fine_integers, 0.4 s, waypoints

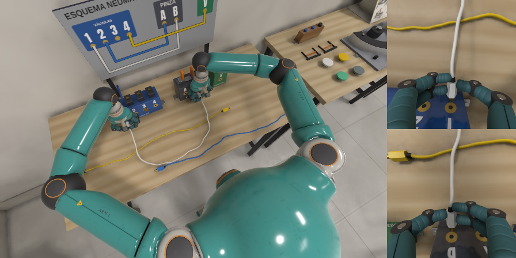R 563 -124 41, 0 0 -100, 6 100 0, 9, tips 0 -15 129, 12 9 130, -12 13 130. L 586 235 42, 0 -1 -100, 7 100 -1, 10, tips 0 16 130, 12 -8 132, -12 -13 131. Base. Camera 142 151 768, 36 -21 -91, -50 -87 0
56327,-12357,4066,971,31361,-43,901,0,-1511,12904,1151,853,13047,-1151,1346,12978,58650,23541,4152,1058,31388,-203,971,0,1603,13002,1152,-821,13170,-1151,-1334,13079,0,0,0

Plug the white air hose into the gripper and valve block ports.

56807,-12498,4157,1100,31309,-51,0,0,-108,12049,1151,-356,12325,-1151,230,12426,59119,23442,4389,921,31388,-177,0,0,798,12604,1151,-120,12771,-1152,-732,12779,7,5,0
